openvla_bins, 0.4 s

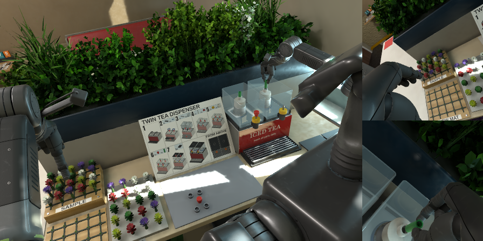R 425 -201 1199, 12 80 59, -40 -50 77, 2, tips 15 33 124, 16 56 126, 6 45 63, -10 43 56, -22 42 51. L -279 91 564, 13 82 56, 51 44 -74, 96, tips 15 12 123, 21 -106 124, 4 -106 125, -13 -107 122, -28 -104 102. Base. Camera 1670, -13 -82 -56

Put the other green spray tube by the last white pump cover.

127 129 128 127 128 128 1 128 128 128 128 128 128 128 128 128 128 128 128 128 128 128 128 128 128 128 128 128 255 128 128 128 128 128 128 128 128 128 128 128 128 128 128 128 128 128 128
